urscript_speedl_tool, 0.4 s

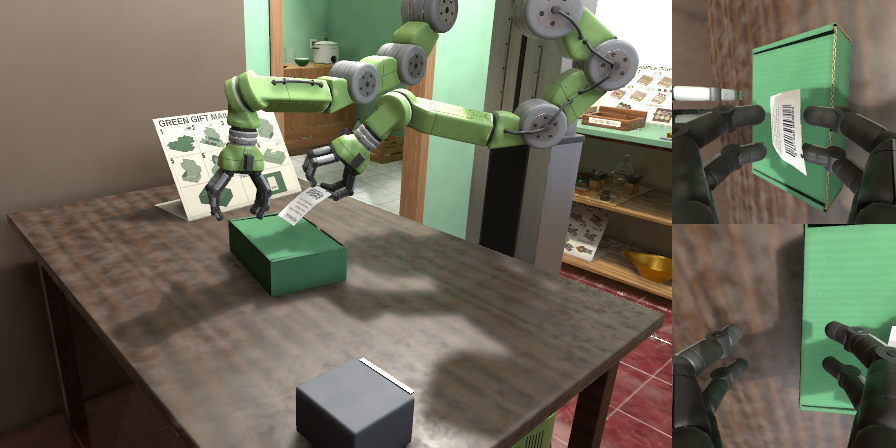R -208 402 1139, -11 99 -6, 87 12 47, 73, tips 18 -44 147, 18 44 147, -18 46 147, -18 -44 147. L -41 369 1215, -70 72 2, 67 65 36, 29, tips 19 22 131, 18 -23 131, -18 -22 131, -18 23 130. Base. Camera 544, 1 35 94, 100 -2 0

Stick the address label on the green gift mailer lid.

speedl(in_tool([0.000, -0.005, -0.005, 0.00, 0.00, 0.00]), a=5) # right
rq_move(106) # right
set_thumb([0.000, 0.000, 0.000]) # right
set_index([0.000, 0.000, 0.000]) # right
set_middle([0.000, 0.000, 0.000]) # right
set_ring([0.000, 0.000, 0.000]) # right
speedl(in_tool([0.000, 0.000, -0.001, 0.00, 0.00, 0.00]), a=5) # left
rq_move(196) # left
set_thumb([0.000, 0.000, 0.000]) # left
set_index([0.000, 0.000, 0.000]) # left
set_middle([0.000, 0.000, 0.000]) # left
set_ring([0.000, 0.000, 0.000]) # left
set_base([0.000, 0.000, 0.000])
